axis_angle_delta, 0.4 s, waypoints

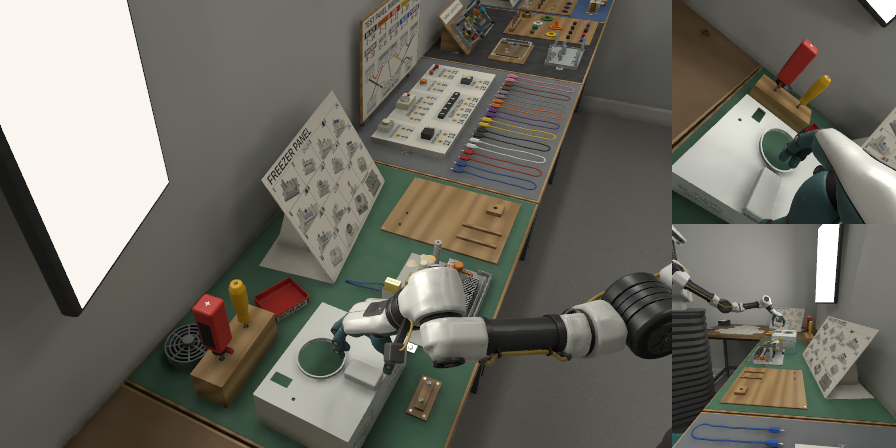R 682 -196 146, 0 0 -100, 85 -53 0, 68, tips 15 5 125, 24 88 125, 6 88 125, -10 40 66, -21 39 60. Base. Camera 736 376 927, -2 -76 -64, -100 5 -3

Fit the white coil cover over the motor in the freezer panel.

position: 0.1 -0.3 -4.1; rotation: 0.99 -0.11 0.01 0.5; gripper: 6.8; thumb: 0.0 0.0 0.0; index: 0.0 0.0 0.0; middle: 0.0 0.0 0.0; ring: 0.0 0.0 -0.1; little: 0.0 0.0 0.0
base: 0.0 0.0 0.0
